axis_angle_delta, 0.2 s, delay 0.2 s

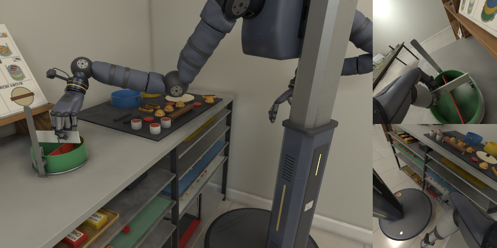R 119 -201 810, -38 7 -92, 63 74 -21, 96, tips 15 -12 123, 21 106 124, 4 106 125, -13 107 122, -28 104 102. L 264 706 899, 0 9 -100, 74 -67 -6, 0, tips 15 -38 124, 24 -53 125, 6 -54 125, -10 -41 59, -21 -40 53. Base. Camera -576 800 1253, 77 -51 -39, -55 -84 0

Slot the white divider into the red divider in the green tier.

right position: 0.0 0.0 0.0; thumb: 0.0 0.0 0.0; index: 0.0 0.0 0.0; middle: 0.0 0.0 0.0; ring: 0.0 0.0 0.0; little: 0.0 0.0 0.0
left position: 0.4 0.2 -0.8; rotation: -0.73 -0.01 -0.68 0.7; gripper: 0.0; thumb: 0.1 -0.5 -0.1; index: -0.2 0.4 -0.2; middle: 0.0 0.3 -0.1; ring: 0.0 0.0 0.0; little: 0.0 0.0 0.0
base: 0.0 0.0 0.0
